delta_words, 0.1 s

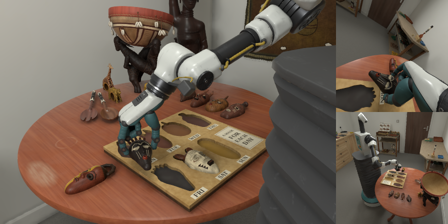R -84 359 570, -2 100 0, -94 -2 -33, 34, tips 15 12 124, 15 77 125, 7 45 63, -10 43 56, -22 42 51. Base. Camera 436, -2 42 91, 100 4 0

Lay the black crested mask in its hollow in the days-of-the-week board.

R right 46 down 1 near 22 ccw 15 close 15t501522497i502481496m500500500r500500500l501499501 B500500500
